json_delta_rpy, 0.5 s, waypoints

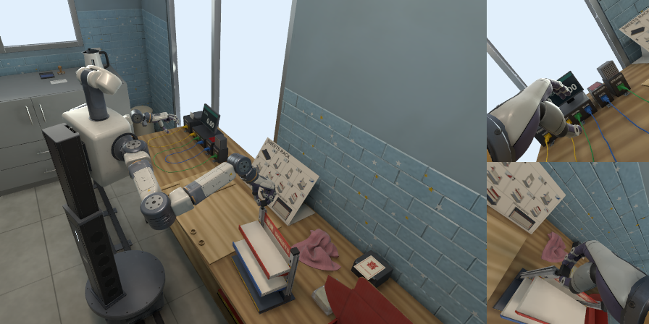R 334 -685 322, -7 -20 -98, 92 -39 1, 21, tips 14 29 124, 23 65 126, 7 65 126, -11 43 56, -22 42 51. L 589 240 191, 53 -31 -79, -73 32 -61, 70, tips 15 -5 125, 24 -89 126, 7 -89 125, -10 -40 66, -22 -39 60. Base. Camera -469 -1230 1176, 63 52 -57, 67 -74 6

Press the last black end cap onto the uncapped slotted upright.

{"right": {"position": {"x": 0.3, "y": -0.5, "z": -5.9}, "rotation": {"roll": 0.2, "pitch": -0.4, "yaw": -0.5}, "grip": 0.06, "thumb": {"thumb_x": 1.2, "thumb_y": 14.0, "thumb_z": -4.0}, "index": {"index_x": -1.0, "index_y": -7.2, "index_z": -2.0}, "middle": {"middle_x": -0.4, "middle_y": -6.3, "middle_z": -2.3}, "ring": {"ring_x": -0.2, "ring_y": 0.3, "ring_z": -0.1}, "little": {"little_x": 0.6, "little_y": -0.6, "little_z": 0.1}}, "left": {"position": {"x": -0.3, "y": 0.2, "z": 0.2}, "grip": 0.72, "thumb": {"thumb_x": -0.2, "thumb_y": 0.4, "thumb_z": -0.4}, "index": {"index_x": 0.0, "index_y": 0.2, "index_z": -0.1}, "middle": {"middle_x": 0.0, "middle_y": 0.3, "middle_z": 0.0}, "ring": {"ring_x": 0.0, "ring_y": -0.1, "ring_z": 0.3}, "little": {"little_x": 0.3, "little_y": 0.5, "little_z": 0.0}}, "base": {"forward": 0.0, "left": -0.1, "turn_left": 0.0}}
